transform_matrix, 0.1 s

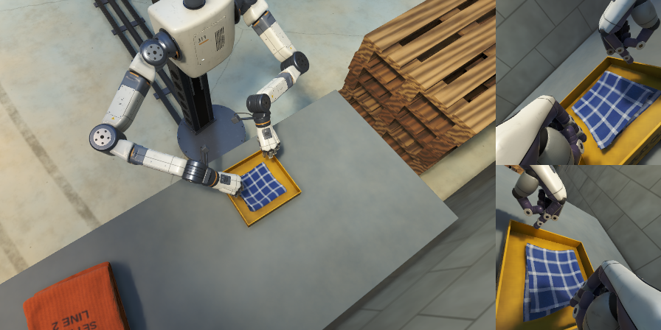R 567 -284 887, 10 10 -99, 72 68 14, 0, tips 21 44 80, 18 48 125, 6 44 74, -10 40 66, -22 39 59. L 545 -97 888, 13 -6 -99, -91 38 -14, 0, tips 21 -44 80, 17 -48 125, 6 -44 74, -10 -40 66, -22 -39 60. Base. Camera 878 -531 2006, -28 29 -91, 68 73 2
right matrix: -0.689 0.718 0.102 0.567 0.725 0.681 0.100 -0.284 0.002 0.142 -0.990 0.887; gripper: 0.000; thumb: 0.021 0.044 0.080; index: 0.018 0.048 0.125; middle: 0.006 0.044 0.074; ring: -0.010 0.040 0.066; little: -0.022 0.039 0.059
left matrix: -0.384 -0.914 0.132 0.545 -0.923 0.380 -0.055 -0.097 0.000 -0.143 -0.990 0.888; gripper: 0.000; thumb: 0.021 -0.044 0.080; index: 0.017 -0.048 0.125; middle: 0.006 -0.044 0.074; ring: -0.010 -0.040 0.066; little: -0.022 -0.039 0.060
base: 0.000 0.000 0.000

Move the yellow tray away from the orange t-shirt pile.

right matrix: -0.730 0.677 0.089 0.575 0.683 0.724 0.093 -0.289 -0.002 0.129 -0.992 0.887; index: 0.017 0.048 0.125; middle: 0.006 0.044 0.075; ring: -0.010 0.040 0.067; little: -0.022 0.039 0.060
left matrix: -0.371 -0.921 0.117 0.540 -0.929 0.368 -0.048 -0.098 0.001 -0.126 -0.992 0.888; thumb: 0.021 -0.044 0.081; index: 0.017 -0.047 0.124
